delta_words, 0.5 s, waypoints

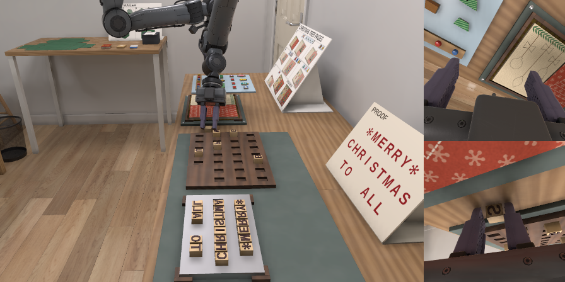R -15 445 1051, -9 82 -57, 99 0 -16, 29. L 0 318 1421, 0 100 0, 36 0 -93, 94. Base. Camera 465, 0 43 90, 100 1 0

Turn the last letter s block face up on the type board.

R right 1 up 12 tipaway 0 close 17 L right 0 B500500500
